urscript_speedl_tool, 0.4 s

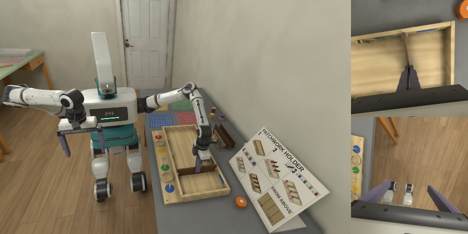R -355 578 586, 0 100 0, -96 0 -28, 128. L 176 767 685, -1 100 0, 22 0 -98, 5. Base. Camera 803, 4 53 84, 100 -7 0

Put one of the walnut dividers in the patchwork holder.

speedl(in_tool([0.000, 0.000, 0.000, 0.00, 0.00, 0.00]), a=5) # right
rq_move(0) # right
speedl(in_tool([0.001, -0.001, 0.032, 0.00, 0.00, 0.00]), a=5) # left
rq_move(254) # left
set_base([0.000, 0.000, 0.000])
